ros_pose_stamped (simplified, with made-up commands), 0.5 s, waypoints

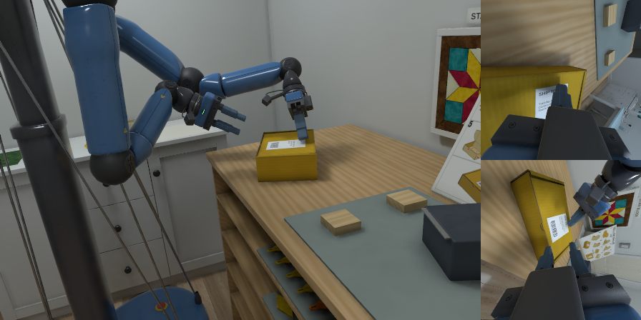R 409 -79 152, 81 -32 -49, 44 -23 87, 34. L 582 -144 101, -14 -59 -79, -46 -67 58, 0. Base. Camera 101 -1099 419, 27 90 -33, 94 -32 -10
right_pose: {position: {x: 0.4094, y: -0.0787, z: 0.1525}, orientation: {x: 0.727, y: 0.466, z: 0.297, w: 0.408}}
right_gripper: {position: 0.0340}
left_pose: {position: {x: 0.5818, y: -0.1445, z: 0.1015}, orientation: {x: 0.914, y: -0.249, z: 0.008, w: 0.320}}
left_gripper: {position: 0.0000}
base: {forward: 0.0000, left: 0.0000, turn_left: 0.000}

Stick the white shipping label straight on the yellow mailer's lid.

right_pose: {position: {x: 0.3600, y: -0.1177, z: 0.1942}, orientation: {x: 0.729, y: 0.463, z: 0.295, w: 0.409}}
right_gripper: {position: 0.0700}
left_pose: {position: {x: 0.5469, y: -0.1274, z: 0.0890}, orientation: {x: 0.914, y: -0.249, z: 0.009, w: 0.319}}
base: {forward: -0.0003, left: 0.0000, turn_left: 0.000}
